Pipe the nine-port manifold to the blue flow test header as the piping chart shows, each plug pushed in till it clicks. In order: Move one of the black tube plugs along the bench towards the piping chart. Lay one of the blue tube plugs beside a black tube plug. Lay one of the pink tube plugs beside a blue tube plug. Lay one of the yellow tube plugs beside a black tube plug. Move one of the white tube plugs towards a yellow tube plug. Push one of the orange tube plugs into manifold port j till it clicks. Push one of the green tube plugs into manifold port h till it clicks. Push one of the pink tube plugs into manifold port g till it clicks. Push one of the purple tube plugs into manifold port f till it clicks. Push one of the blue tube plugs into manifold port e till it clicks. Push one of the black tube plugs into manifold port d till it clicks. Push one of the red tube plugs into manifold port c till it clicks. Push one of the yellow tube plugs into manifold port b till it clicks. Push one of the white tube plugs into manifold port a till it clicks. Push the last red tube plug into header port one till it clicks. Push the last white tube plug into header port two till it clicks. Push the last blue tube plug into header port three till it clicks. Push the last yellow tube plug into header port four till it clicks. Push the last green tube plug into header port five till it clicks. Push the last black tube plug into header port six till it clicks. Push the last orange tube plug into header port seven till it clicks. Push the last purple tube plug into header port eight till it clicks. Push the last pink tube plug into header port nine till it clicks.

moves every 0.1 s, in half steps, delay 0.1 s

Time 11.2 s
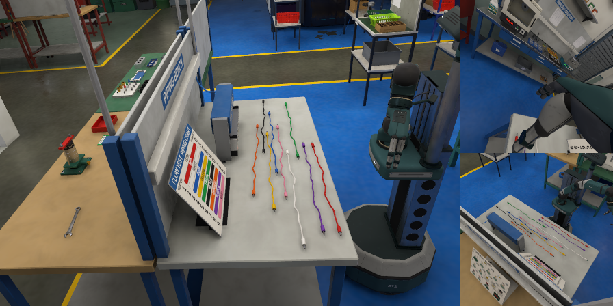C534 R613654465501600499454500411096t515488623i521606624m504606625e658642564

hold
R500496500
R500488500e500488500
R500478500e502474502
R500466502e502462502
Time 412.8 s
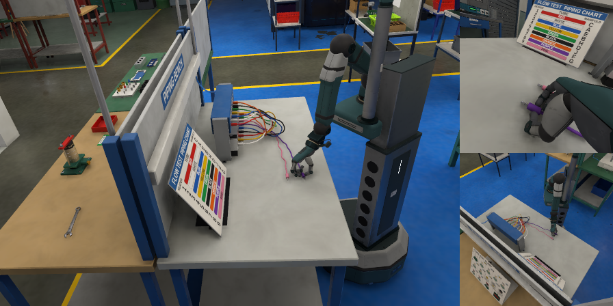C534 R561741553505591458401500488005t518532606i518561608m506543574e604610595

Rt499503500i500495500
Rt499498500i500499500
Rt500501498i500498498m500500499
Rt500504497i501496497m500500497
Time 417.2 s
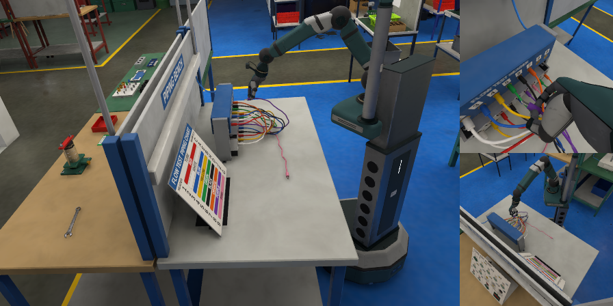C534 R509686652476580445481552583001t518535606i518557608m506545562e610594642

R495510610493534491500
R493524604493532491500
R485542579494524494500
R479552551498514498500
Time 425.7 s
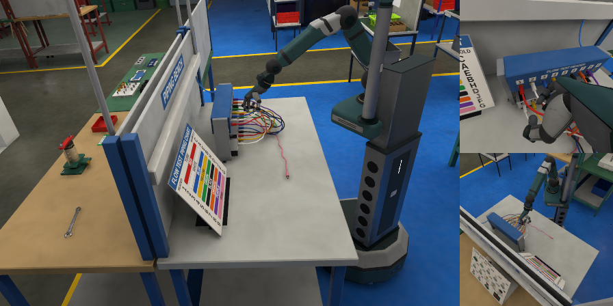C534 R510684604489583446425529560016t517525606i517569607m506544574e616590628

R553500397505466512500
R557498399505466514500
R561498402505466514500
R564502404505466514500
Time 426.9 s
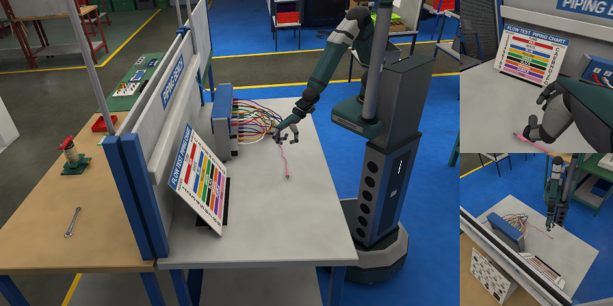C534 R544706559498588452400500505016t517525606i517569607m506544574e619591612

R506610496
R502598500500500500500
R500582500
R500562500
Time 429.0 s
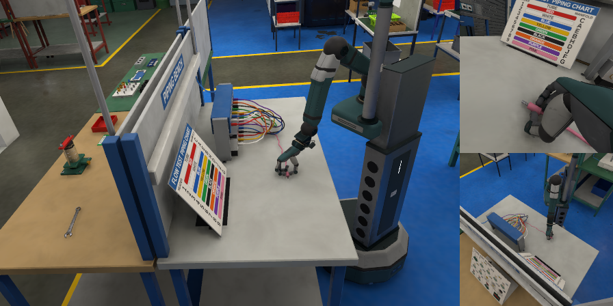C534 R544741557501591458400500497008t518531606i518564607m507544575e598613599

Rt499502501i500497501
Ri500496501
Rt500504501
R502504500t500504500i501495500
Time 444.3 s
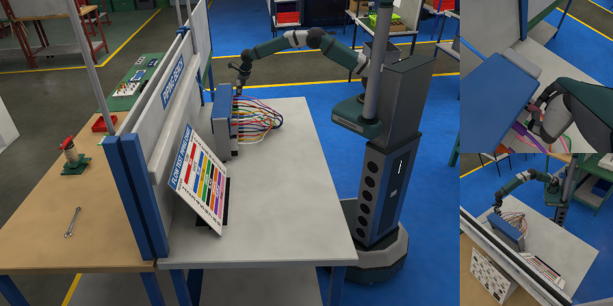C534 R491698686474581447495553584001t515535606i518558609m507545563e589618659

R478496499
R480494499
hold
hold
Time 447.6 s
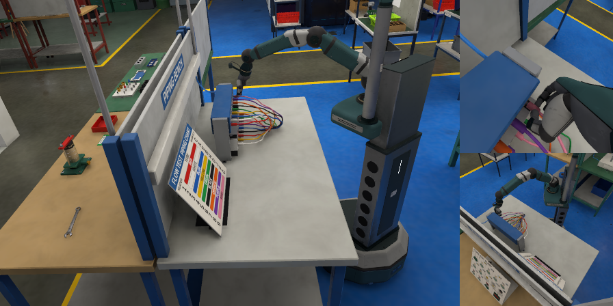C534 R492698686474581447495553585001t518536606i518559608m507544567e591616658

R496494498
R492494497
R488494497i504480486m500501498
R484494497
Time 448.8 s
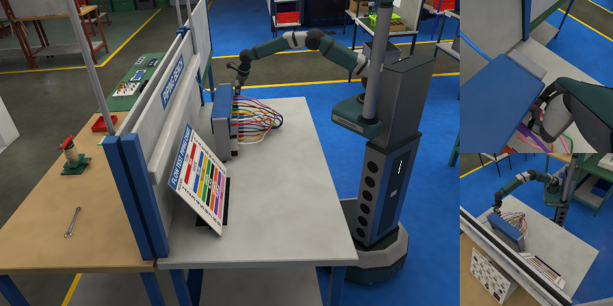C534 R490698686475581447495553584001t516537606i518560609m507545563e589619658

R496490498t501500500i500499500
R501476508502500502500t500498500i500502500
R511460519500502500500t500495500i500503499
R528440526500504500500t499490500i499508498m500499503
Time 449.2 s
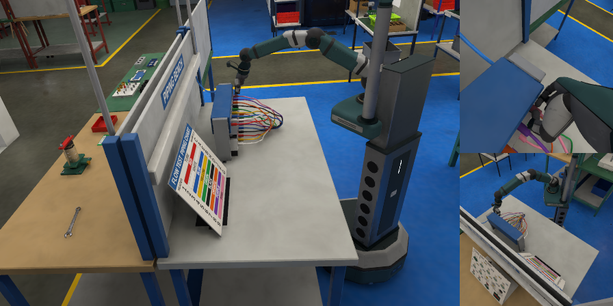C534 R490694687474581448495553585004t516535606i518562609m507545563e590617659

R548430533500508500500t500491501i499507499m500500506
R557440554500512500500t501494501m500500506
R559458574500516500500m500500506
R557474586500516498500m500499505
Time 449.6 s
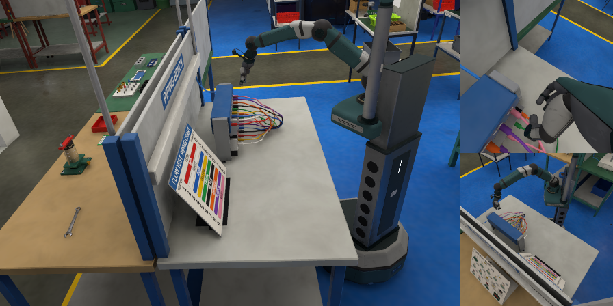C534 R501682698469581450502553585015t516526606i517569608m507544570e599608661

R558476586500516498500t501499500m499499504
R563476584500518500500
R563476580500518500500m500500501
R559480572500516500500
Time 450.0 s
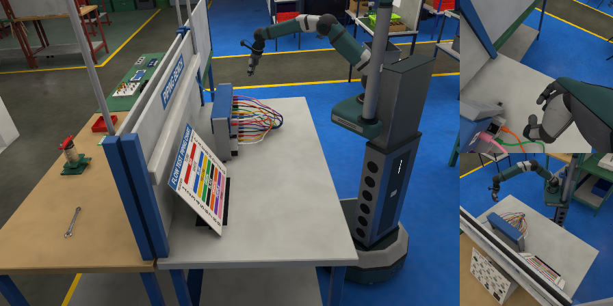C534 R513677715463581455513553584016t517526606i517569608m506543574e606605666

R552482562500512500500
R541486545500510500500
R530490532500508500500
R517496517
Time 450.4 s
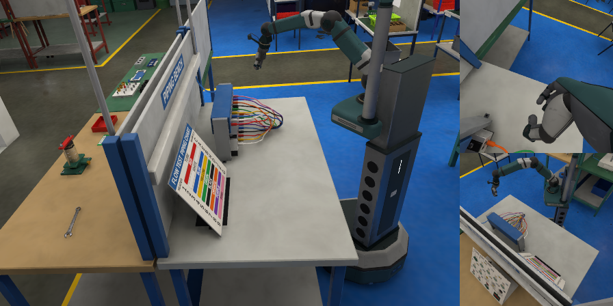C534 R522674725459581458519553583016t517525606i517569608m506543574e610602669

hold
R502500502
hold
hold
hold
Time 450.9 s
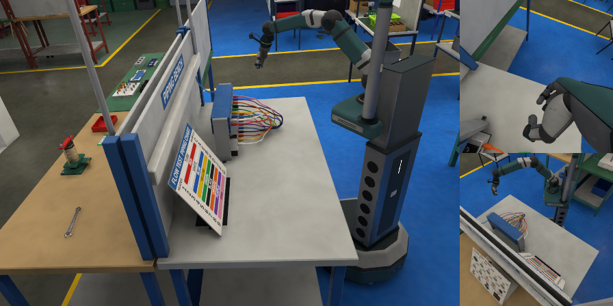C534 R523674726459581458520553583016t517525606i517569608m506543574e610602669

hold
hold
hold
hold
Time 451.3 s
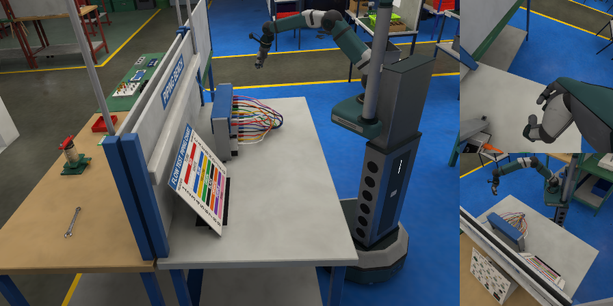C534 R523674726459581458520553583016t517525606i517569608m506543574e610602669

hold
hold
hold
hold
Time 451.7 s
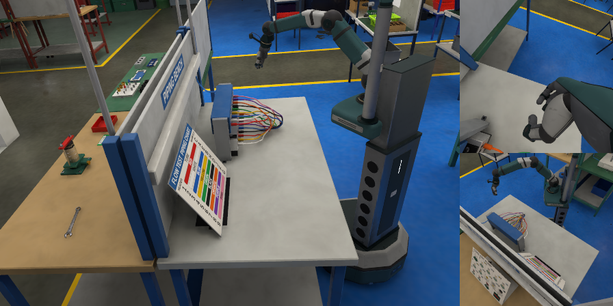C534 R523674726459581458520553583016t517525606i517569608m506543574e610602669

done
